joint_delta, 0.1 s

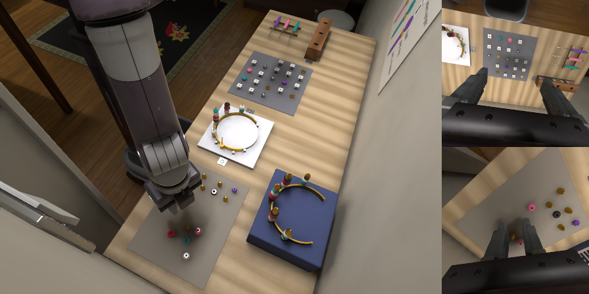R joints 37 37 69 53 1 22 -14, 355 -410 840, 0 1 -100, 42 91 1, 28. L joints -10 23 4 133 1 20 9, 345 136 1062, 0 0 -100, 0 100 0, 94. Torso joints 831. Base. Camera 518 -566 1398, -22 49 -84, 90 44 3

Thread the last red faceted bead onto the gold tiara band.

R540579442439481538483500 L500501500500499501501500 B500500500
